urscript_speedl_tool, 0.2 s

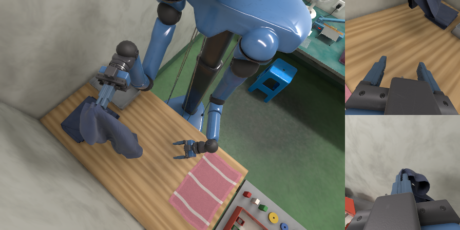R -183 488 221, -26 -3 -97, -97 0 26, 3. L 99 1018 165, -82 57 -3, -4 0 100, 73. Base. Camera 1178, 7 93 36, 100 -8 0

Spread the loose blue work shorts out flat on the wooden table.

speedl(in_tool([0.001, -0.003, 0.001, 0.00, 0.00, 0.00]), a=5) # right
rq_move(255) # right
speedl(in_tool([0.002, -0.001, 0.000, 0.00, 0.00, 0.00]), a=5) # left
rq_move(56) # left
set_base([0.000, 0.000, 0.00])
